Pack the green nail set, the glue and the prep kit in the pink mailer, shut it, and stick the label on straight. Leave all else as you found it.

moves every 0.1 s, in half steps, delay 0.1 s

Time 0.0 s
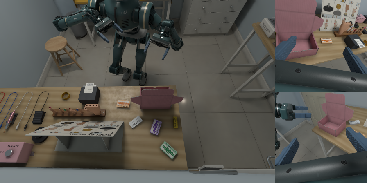C560 R459650430571533437434500425110e351656480 L518662398456537418411490544110e571705470

hold
R500498500
R497490496497502494500
R494474489494504489500e495500505
R489458484491504481500e491500509
R483442483488504474500e488504514
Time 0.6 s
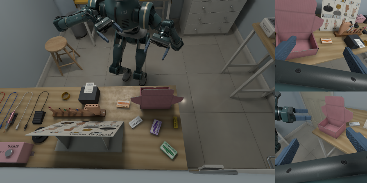C560 R458647429571529436433501426110e351656480 L518662398456537418411490544110e571705470

R477426481482504466500e485502519
R469412485480504463500e483502521
R465402494475500459500e478504526
R458396503471494460500e475508530
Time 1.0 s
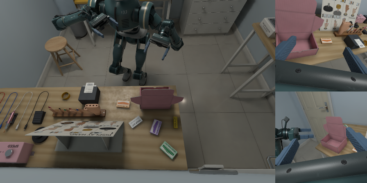C560 R454632425573505432432508427110e347656484 L518661398456537418411490544110e571705470

R452394518468488463500e477508532
R451400532466484467500e474508537
R453414548465478473500e474508539
R457432562467472485500
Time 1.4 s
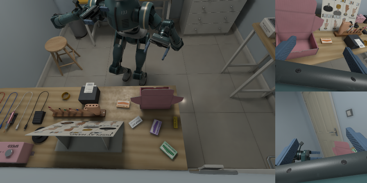C560 R445611428574471440440509421110e342657491 L518662398456537418411490544110e571705469

R461458569471470499500
R465484571476470512500e475502549
R470514568482472525500e477510546
R472546555492476538500e479510546
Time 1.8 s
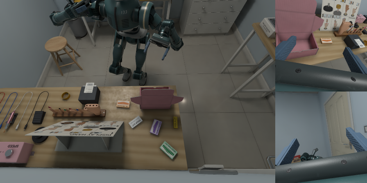C560 R436601442583458464458493410110e336658501 L518662398456537418411490544110e571705470

R468570538504484548500e481504548
R459590523513494555500e482500550
R446604507522506559500e484500549
R430608495530516560500e486500549
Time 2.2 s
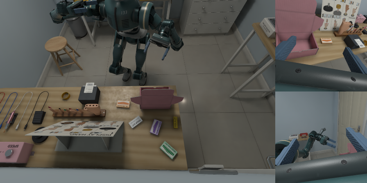C560 R429614450596487475473483405110e332659511 L518662398456537418411490544110e571705469

R413610486536526559500e489498546
R398604482537536555500e491498544
R388592484538542548500e493498542
R385580488537546543500e494496537
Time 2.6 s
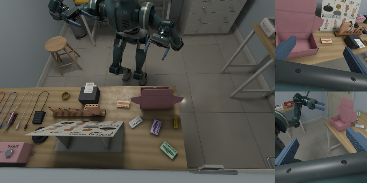C560 R411636448586534462462492408110e330659522 L518662398456537418411490544110e571705469

R386568494534548537500e495496533
R392556499531546529500e497498529
R404542506526542524500e498498525
R420530507521536519500e499498518
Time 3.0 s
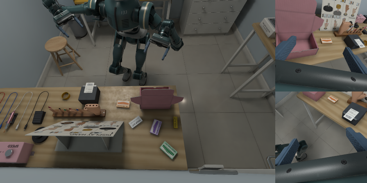C560 R387651447558564450435500424110e329659530 L518662398456537418411490544110e571705469

R438520508514528514500e498498514
R459514507510520511500e500500510
R478508504505510505500
R494502501502504502500
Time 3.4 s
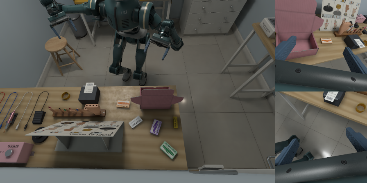C560 R374656449539576448420500440110e329659533 L518662398456537418411490544110e571705469

hold
hold
hold
R500500500
B501503500
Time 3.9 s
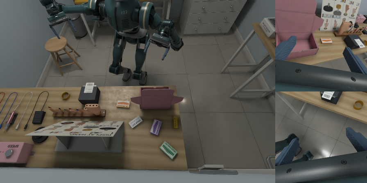C560 R373656449538577448419500442110e329659533 L518662398456537418411490544110e571705469

B502506500
B503510500
B504513499
B505517499
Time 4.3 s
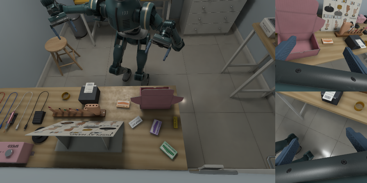C560 R375656447538577448419500442110e331659532 L520662396456537418411490544110e573705468

B506520499
B506524500
B507526499
B508529499
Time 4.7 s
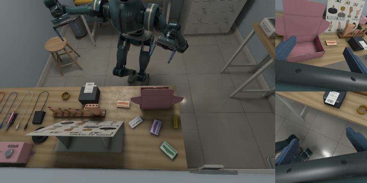C560 R382656442538577448419500442110e338659527 L527662390455537419411490544110e580705463

B509531499
B510534499
B510535499
B511537499
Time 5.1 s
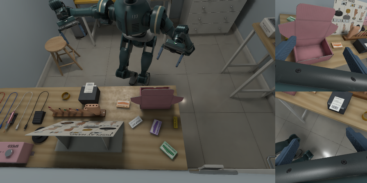C560 R394656434537577448419500442110e349659520 L538662382455537419411490545110e591705455

B511538499
B511539499
B511540499
B512541499
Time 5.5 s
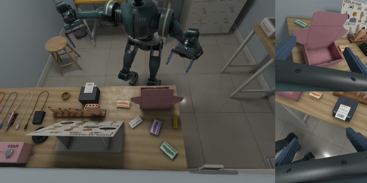C560 R407656424537577448418500442110e362659510 L552662372455537419411490545110e604705445

B512541498
B512540498
B511539499
B511538499
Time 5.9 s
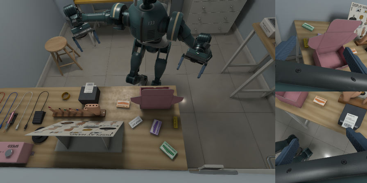C560 R421656414537577447418500443110e377659501 L565662361454537419411490545110e618705434

B510536499
B510535499
B509533499
B509531499
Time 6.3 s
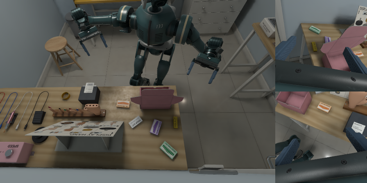C560 R434656405537577447418500443110e390659491 L578662352454537419412490546110e631705424

B508529499
B508526499
B507523499
B506519499
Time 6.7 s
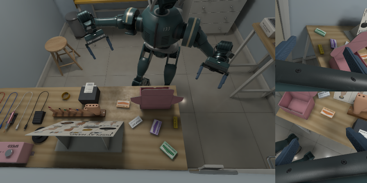C560 R443656398537577447418500443110e400659484 L587662344454537419412490546110e641705416

B504516500
B503513500
B503509500
B502506500
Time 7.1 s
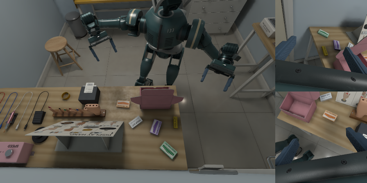C560 R449656394537577447418500443110e406659480 L593662340454537419412490546110e647705411

hold
hold
B500501499
B501502499
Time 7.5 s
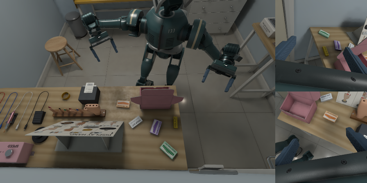C560 R449656394537577447418500443110e407659479 L593662340454537419412490546110e648705410

B501503500
B501504500
B502506500
B502506500
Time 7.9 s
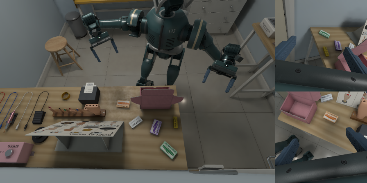C560 R450656393537577447418500443110e408659478 L594662339454537419412490546110e649705410

B502507500
B502507500
B502508500
B502509500
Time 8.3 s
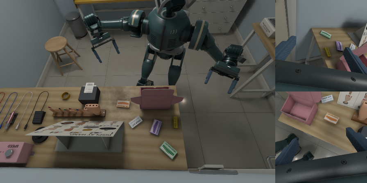C560 R453656391537577447418500443110e411659477 L597662337454537419412490546110e652705408

B503509499
B503509499
B503510500
B503511500
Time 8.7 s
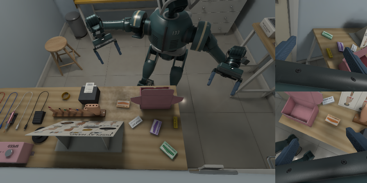C560 R456656389537577447418500443110e414659475 L600662334454537420412490546110e655705405

B503511500
B503510499
B503510500
B503511500
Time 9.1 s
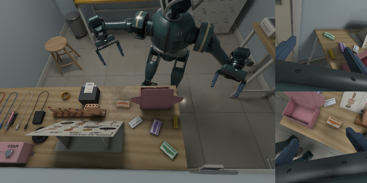C560 R460656386536577447417500443110e418659472 L603662332454537420412490546110e658705402

B503511500
B503510499
B503510499
B503510500
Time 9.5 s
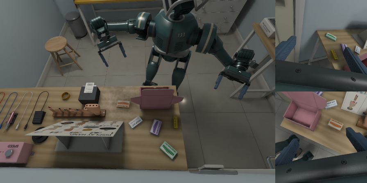C560 R463656383536577447417500444110e421659469 L607662329454537420412490546110e662705400

B503510500
B502509500
B502508500
B502507500
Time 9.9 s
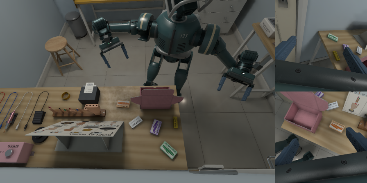C560 R467656381536577447417500444110e425659467 L610662326454537420412490546110e665705397

B502507499
B502507499
B502506500
B502505500
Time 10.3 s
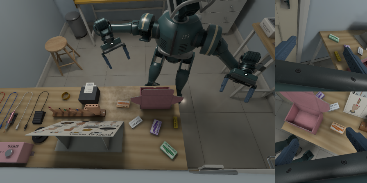C560 R469656379536577447417500444110e427659465 L612662324453537420412490546110e668705395

B501503500
B500503500
hold
B501501500
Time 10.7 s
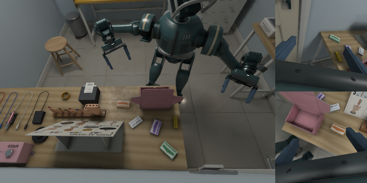C560 R470656378536577447417500444110e429659464 L614662324453537420412490546110e669705394

hold
hold
hold
hold
hold
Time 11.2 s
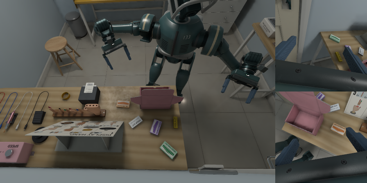C560 R470656378536577447417500444110e429659464 L614662323453537420412490546110e669705394

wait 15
L478520487502502498500
L453542473505504495500
L433558464509506492500
L427562459509508491500
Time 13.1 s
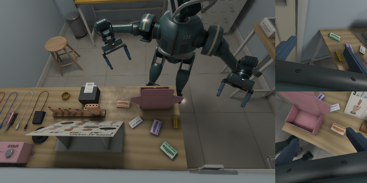C560 R470656378536577447417500444110e429659464 L607667320453540422413491548110e669705393

L420560456509510491500
L417556451509508491500
L414544447509508491500e456488426
L412534443509508491500e430502418
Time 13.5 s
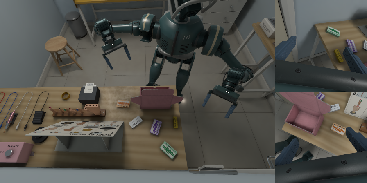C560 R470656378536577447417500444110e429659464 L591680310452549427415494552110e668699384

L409520440509508491500e414504417
L409510438509508491500e406498420
L409504438509510491500e401490425
L409504438508508489500
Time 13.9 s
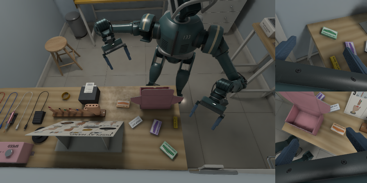C560 R470656378536577447417500444110e429658464 L573684297452557433417496556110e652699367

L409504438508508489500
L411510437509508491500
L416530443509508491500
L425554449509510491500
